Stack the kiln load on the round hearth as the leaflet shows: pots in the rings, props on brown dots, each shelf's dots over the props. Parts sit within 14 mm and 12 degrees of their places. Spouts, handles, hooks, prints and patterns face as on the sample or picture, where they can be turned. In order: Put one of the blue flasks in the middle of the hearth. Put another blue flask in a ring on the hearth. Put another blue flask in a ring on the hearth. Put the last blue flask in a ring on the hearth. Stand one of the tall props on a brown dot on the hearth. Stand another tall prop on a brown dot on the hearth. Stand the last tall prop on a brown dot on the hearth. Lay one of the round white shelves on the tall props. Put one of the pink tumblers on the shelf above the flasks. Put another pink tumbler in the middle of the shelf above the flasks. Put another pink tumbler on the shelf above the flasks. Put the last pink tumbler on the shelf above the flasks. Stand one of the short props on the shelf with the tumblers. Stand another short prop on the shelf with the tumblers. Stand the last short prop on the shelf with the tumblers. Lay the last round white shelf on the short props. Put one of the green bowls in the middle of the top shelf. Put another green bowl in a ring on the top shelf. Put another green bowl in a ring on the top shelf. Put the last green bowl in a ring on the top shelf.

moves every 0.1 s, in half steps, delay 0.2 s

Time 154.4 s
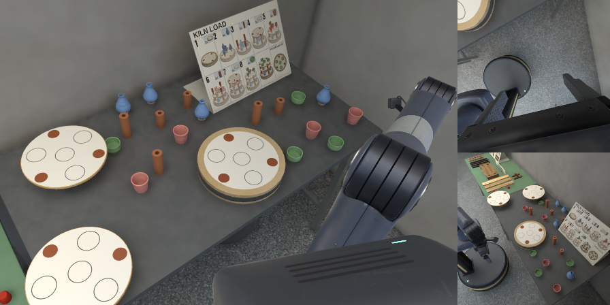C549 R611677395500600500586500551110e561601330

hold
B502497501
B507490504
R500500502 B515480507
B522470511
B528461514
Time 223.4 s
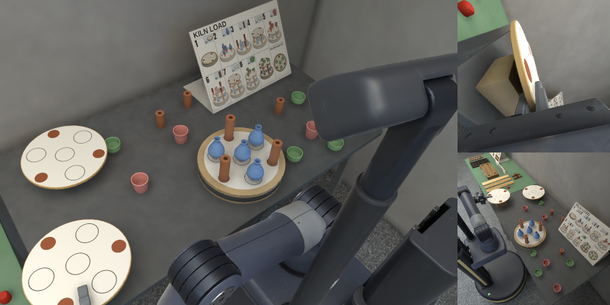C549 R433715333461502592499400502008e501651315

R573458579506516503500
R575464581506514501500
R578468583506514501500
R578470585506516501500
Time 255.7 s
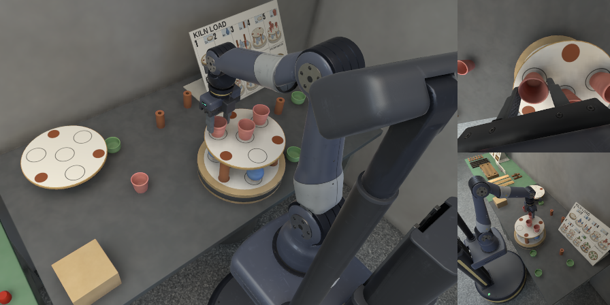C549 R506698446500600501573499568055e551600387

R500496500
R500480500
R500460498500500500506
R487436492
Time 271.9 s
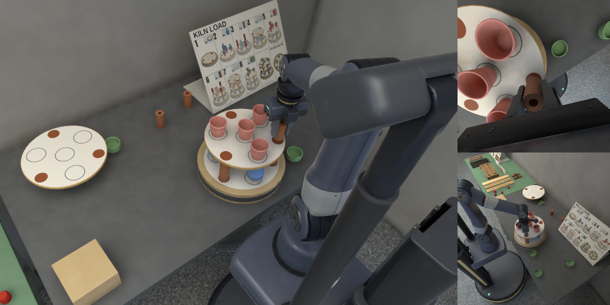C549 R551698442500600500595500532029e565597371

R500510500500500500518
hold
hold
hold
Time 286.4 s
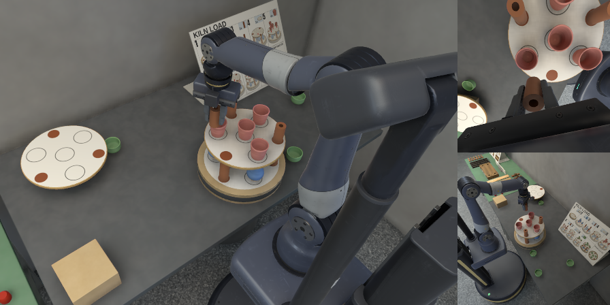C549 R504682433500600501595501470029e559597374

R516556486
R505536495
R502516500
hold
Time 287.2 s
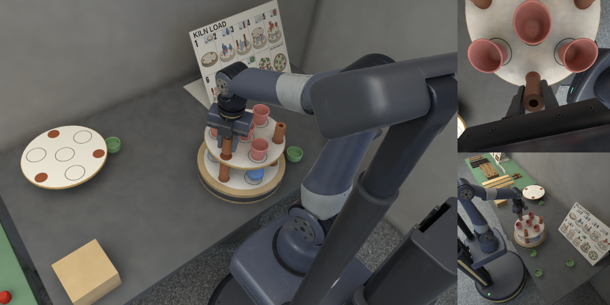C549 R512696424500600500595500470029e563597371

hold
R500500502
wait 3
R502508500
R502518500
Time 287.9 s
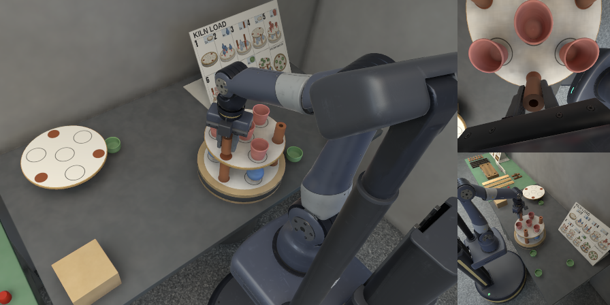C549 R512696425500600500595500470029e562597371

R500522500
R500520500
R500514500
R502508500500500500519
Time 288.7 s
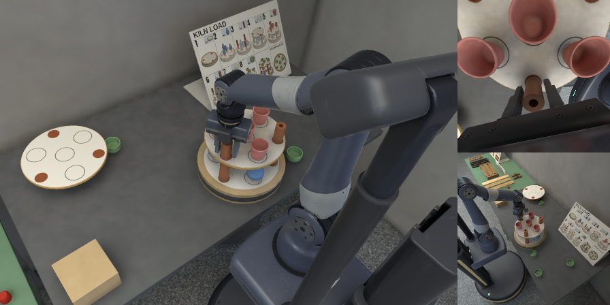C549 R512702425500600500595500470044e560597373

R500480502
R500460502
R495432505504500503500
R486412514509500507488
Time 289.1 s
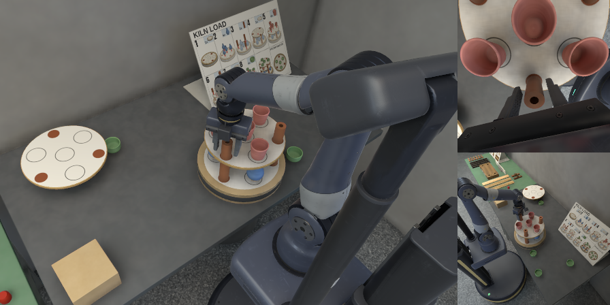C549 R512699425500600500595500470048e561597373

R470416530516500514500
R456428548523502523500
R449436553525502525500
R446438552528502527500
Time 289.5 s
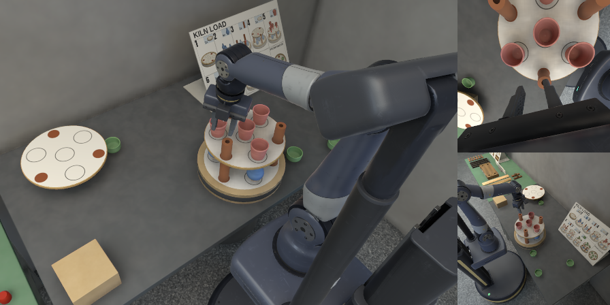C549 R507681429492599510595511470036e566597367

R443444544528500527500
R440448536526498527500
R431472525526496529500
R423502512524494529500
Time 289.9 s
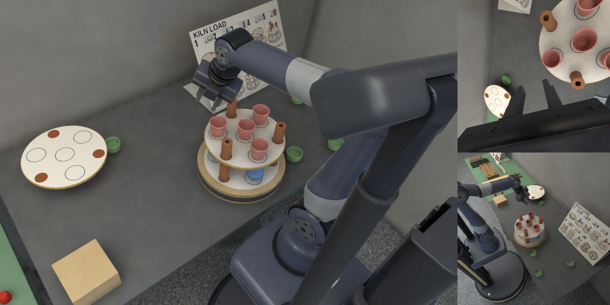C549 R496670439475593527591532473036e568597365

R420534503522494529500
R421560498518494530500
R425578494514494530500
R430584489512494531500
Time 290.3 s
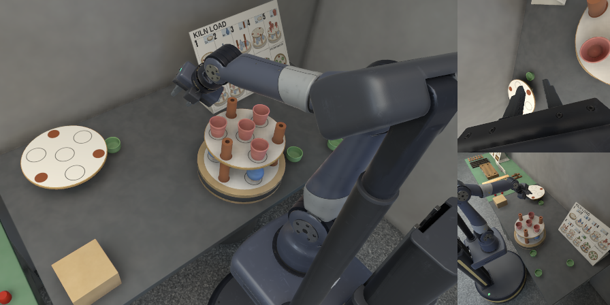C549 R477671443453577543581557486036e567597366

R433586483510492529500
R437586478506492529500
R438586474502490530500
R439586470502490530500
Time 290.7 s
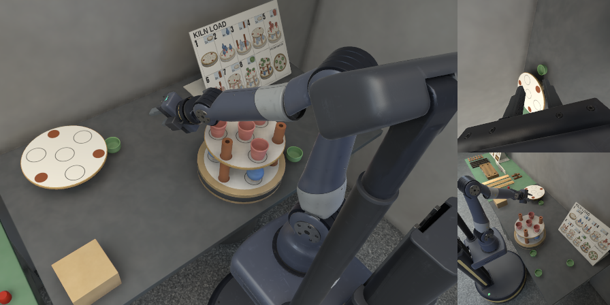C549 R461688440435561546567574495036e554598375

R439582468500490532500
R441578469499490534500
R446564471497488537500
R450552470497488537500
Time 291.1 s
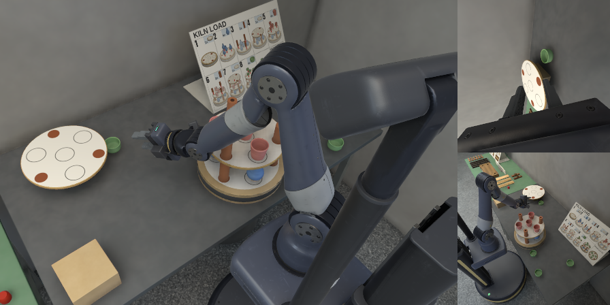C549 R449704435421546542550587500036e532606388

R456538474499490536500
R461526477499490536500
R465524478499490536500
R467524480498492533500
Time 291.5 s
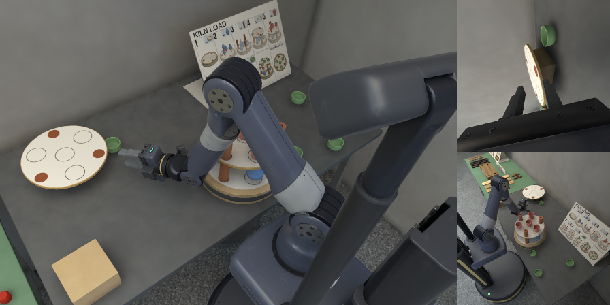C549 R436718428408520533522598501036e510622398

R474524487499494522500
R481522492500496512500
R490514497501498506500
hold
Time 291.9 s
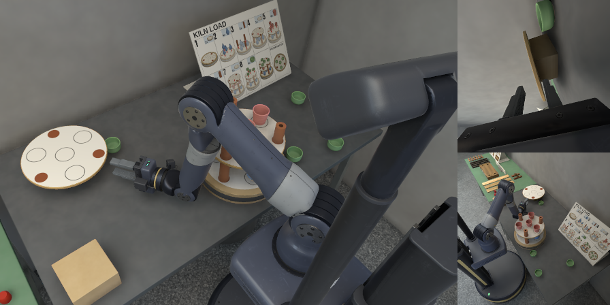C549 R429723425404501528502600501036e497638402

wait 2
R502498500
R498498500
R484498504
R469498510
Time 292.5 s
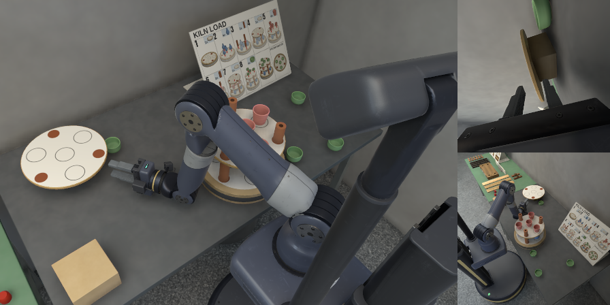C549 R428725424404500527500600501036e495642403

R446498517
R428498520
R432496519
R446498515500500500485
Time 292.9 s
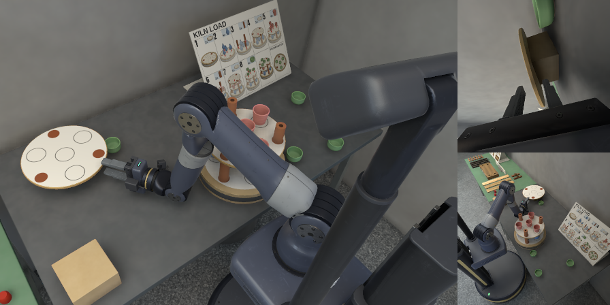C549 R420725427404500527500600501036e494643402

R465498511
R480498505
R492498503
hold
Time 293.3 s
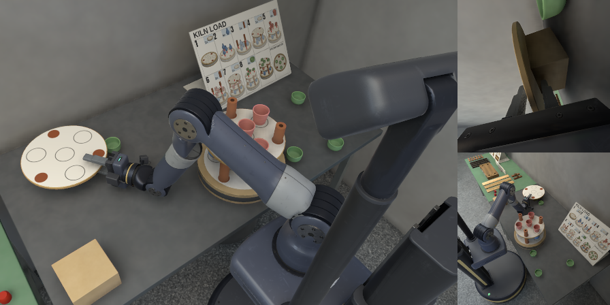C549 R407724430404500527500600501025e491646401

hold
R502496500500500500479
hold
hold
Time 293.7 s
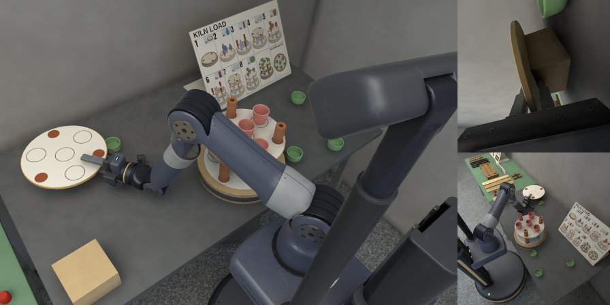C549 R406725431404500527500600501021e491647401

hold
hold
R502488500
R502478500
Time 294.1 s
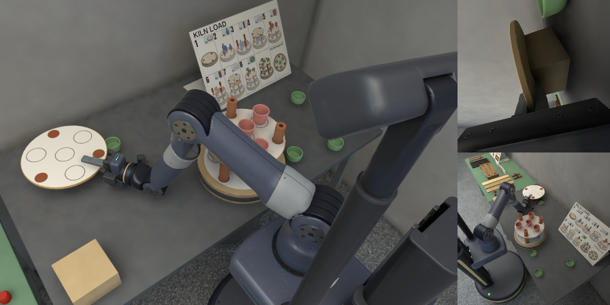C549 R406725431404500528500600501008e491647401

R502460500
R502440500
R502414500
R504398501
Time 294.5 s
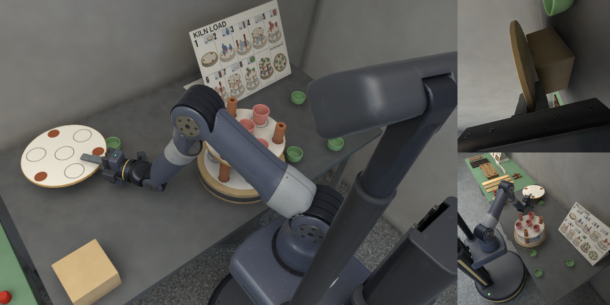C549 R406722430404505528505600500008e493642400

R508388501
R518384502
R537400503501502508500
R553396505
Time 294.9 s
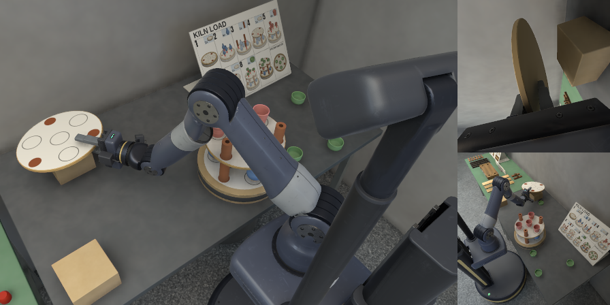C549 R407700430404503527504600500026e503628396

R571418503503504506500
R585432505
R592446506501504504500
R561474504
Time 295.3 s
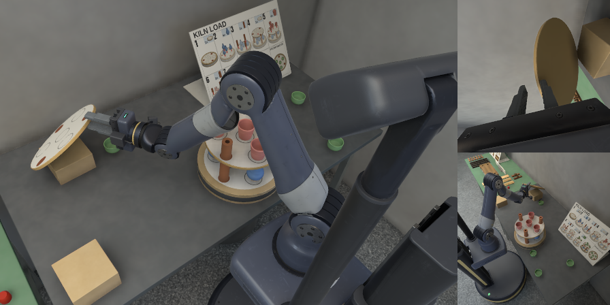C549 R418683431404501529501600501028e518614392

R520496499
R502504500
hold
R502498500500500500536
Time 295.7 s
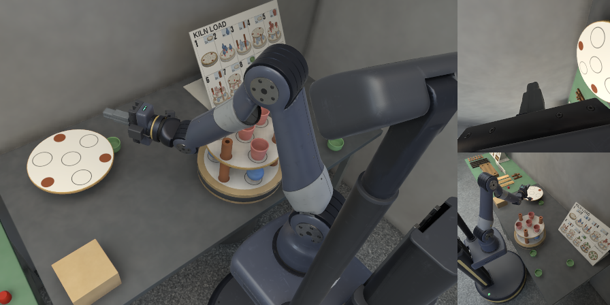C549 R430675432405499531500600501000e528607389

R506510497
R509526493
R514554484
R519578477500498500500
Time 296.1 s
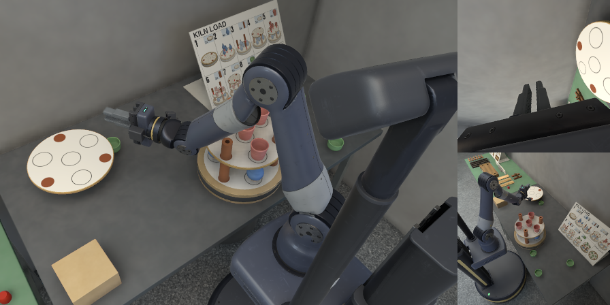C549 R431677431405499531500600501016e528607389

R523594475
R521596475500498500500
R519598475500498500500
R515598476500498500500
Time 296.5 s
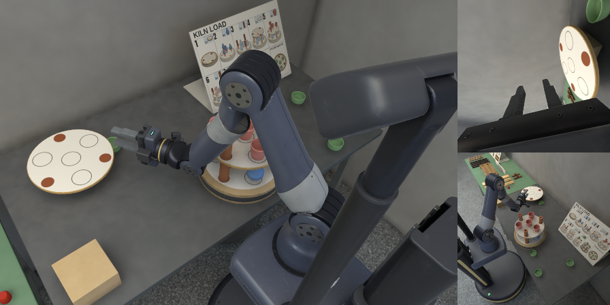C549 R435695426405500530500600501036e518615394

R507596477500496500500
R497594480
R489568489
R481538496
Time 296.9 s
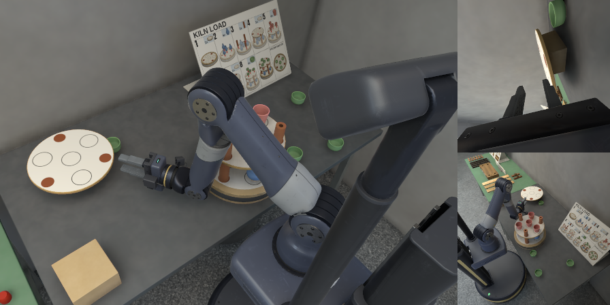C549 R437717421404500528500600501036e502631401

R486514502
hold
hold
hold
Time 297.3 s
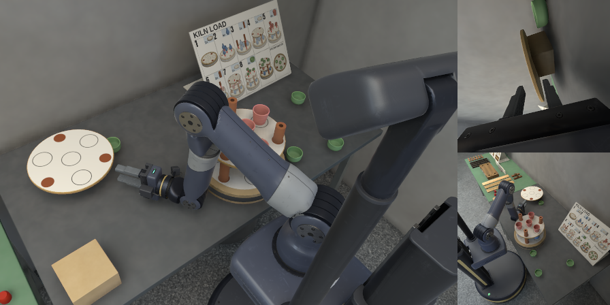C549 R433725421404499528500600501036e495641402

hold
hold
R504496499
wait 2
R484498504
R463498511
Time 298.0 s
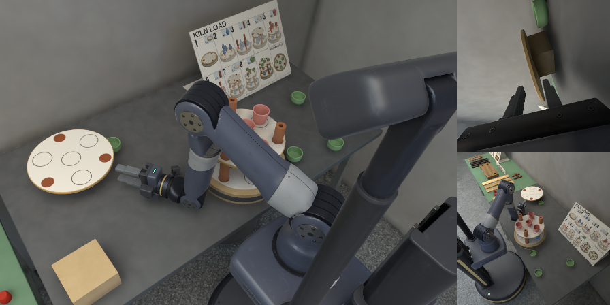C549 R433724421404500528500600501036e495641402

R438500518
R422500522500498500500
R426498520
R442496516500500500485
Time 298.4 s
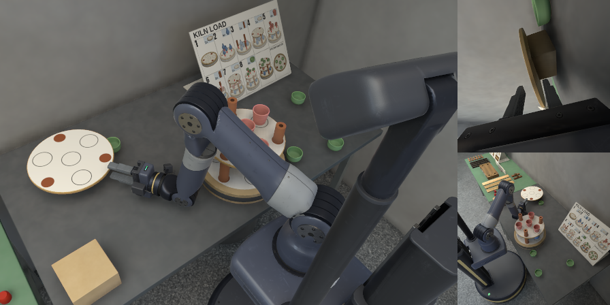C549 R425725423404499528500600501036e494642401

R461496511
R477498507
R490498503
hold
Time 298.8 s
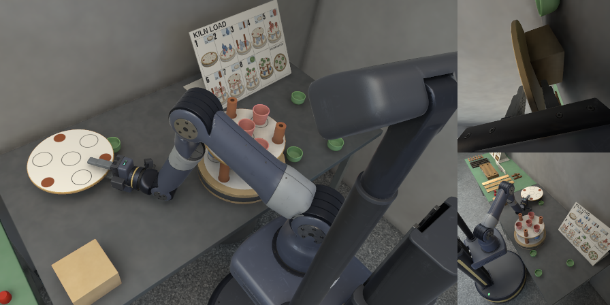C549 R411724427404499527500600501026e492645400

hold
R504498499500500500479
hold
hold
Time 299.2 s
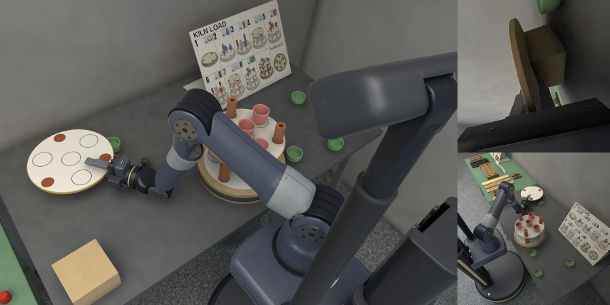C549 R410724427404499527500600501021e492645400

hold
R502494500
R502486500
R502476502
R502458502
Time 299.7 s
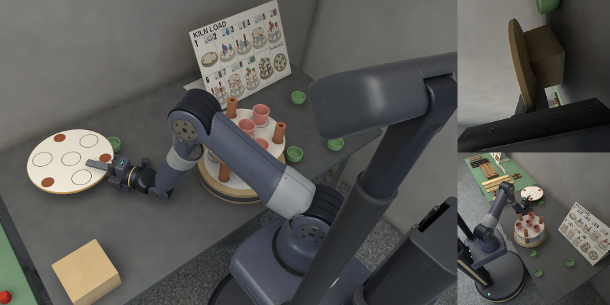C549 R410725427404500527500600501008e492645400

R502440500
R500416500
R502398500
R510386503
